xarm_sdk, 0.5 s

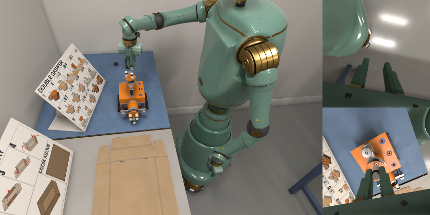R 507 -99 1038, 1 0 -100, -96 27 -1, 14. L 74 283 483, 0 0 -100, 2 100 0, 30. Base. Camera 512 805 1638, -13 -69 -71, -99 16 3
right.set_servo_cartesian([506.9, -98.9, 1037.8, -179.5, 0.4, -105.6])
right.set_gripper_position(104)
left.set_servo_cartesian([73.6, 282.5, 482.7, 180.0, -0.1, 179.1])
left.set_gripper_position(228)
base.move(0.0, 0.0, 0.0)

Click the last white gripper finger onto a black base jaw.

right.set_servo_cartesian([508.1, -93.3, 1033.8, -179.5, 0.5, -105.6])
right.set_gripper_position(3)
left.set_servo_cartesian([73.6, 282.3, 482.8, 179.9, -0.1, 179.1])
base.move(-0.1, 0.3, 0.0)
